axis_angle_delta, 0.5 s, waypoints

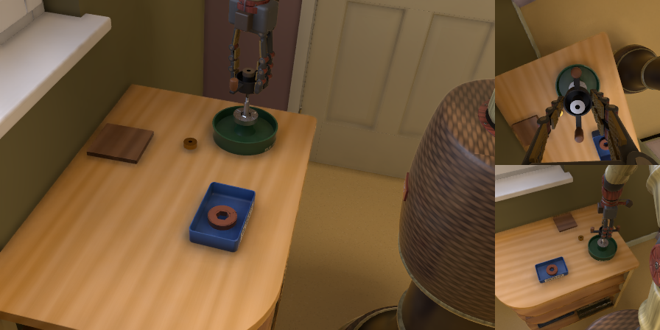R 571 -177 881, 0 0 -100, -96 29 0, 56. Base. Camera 349 854 1479, 15 -76 -63, -97 -25 7

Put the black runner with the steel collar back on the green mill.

position: -0.1 0.0 -0.6; rotation: -0.99 0.14 -0.01 0.3; gripper: 4.6
base: 0.0 0.0 0.0
